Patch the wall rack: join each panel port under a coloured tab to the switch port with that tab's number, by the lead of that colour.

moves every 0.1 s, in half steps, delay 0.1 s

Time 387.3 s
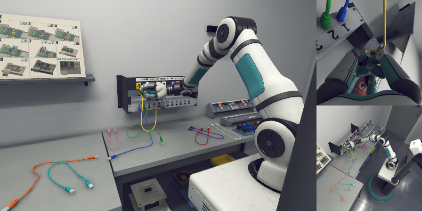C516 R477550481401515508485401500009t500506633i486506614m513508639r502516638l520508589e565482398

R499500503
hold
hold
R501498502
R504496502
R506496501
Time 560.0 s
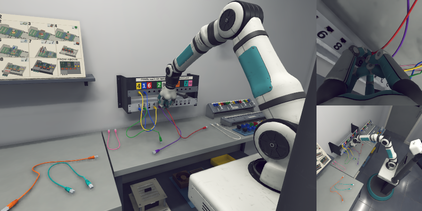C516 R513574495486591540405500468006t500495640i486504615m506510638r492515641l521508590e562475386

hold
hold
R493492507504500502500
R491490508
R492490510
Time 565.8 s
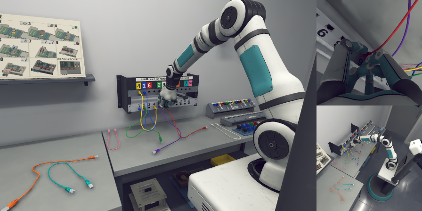C516 R513574495484588544405499467017t500482640i486504615m511512644r492513646l521508590e563474384

Rt500499502r496505500
Rt500499502r495504500
Rm500501501r499499500
Rt500499502r500496501
R502494496t500498502m500501501r501492500
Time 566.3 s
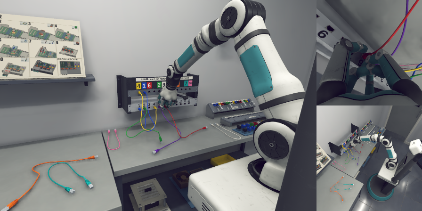C516 R513574495484588544405499468021t500480642i486504615m510513644r490517645l521508590e563474385

R504484492497502499500t500498502r500492500
R508476487t500498502r501492499
R512472485497500499500r502494498
R520468479496498498500r502499499
R531462471493498497500t500501500m500500501r501503501
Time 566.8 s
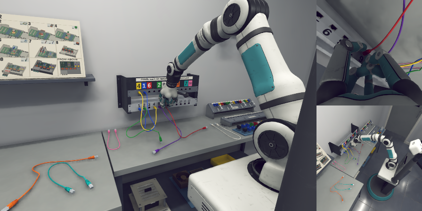C516 R514571493485589543405499468019t500477645i486504615m510513645r490510646l521508590e564472382

R542456462493498497500r499505501
R550452456494496499500t500501499r499504501
R556452455493494497500m499500501r499502501
R561454454493496497500
R558454454493496497500
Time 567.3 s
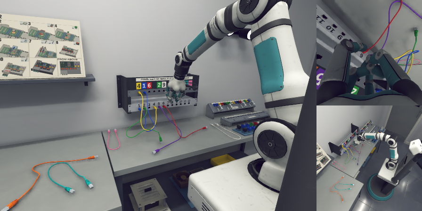C516 R524560484485591538406499466020t500478645i486504615m510513646r491513646l521508590e571466371

R558452454493496497500
R558452454493494497500
R558454454493494497500
R556454455493496497500
R558454454492496496500
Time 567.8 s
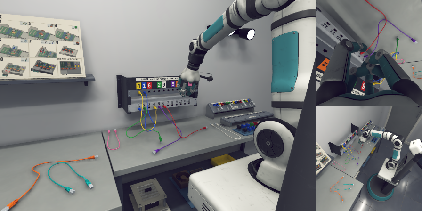C516 R539548472486594532408499461020t500478644i485504615m509514647r490513647l521508590e579462357

R546462464
R522482483
hold
R501500502
hold
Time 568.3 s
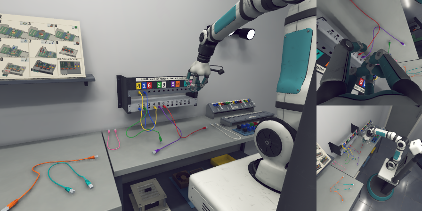C516 R549540463487595528409500459020t500478644i485504615m509514647r490513647l521508590e582461349

hold
R528530510497516499500t500509495i512497515m495493489r505493489l488495529
R552562520493534500500t500511490i566479538m497495487r503496487l437479562
R562578528491542501500t500506489i624461513m500499488r500500488l374458543
R562576531494544502500t500496495m505507497r496505496
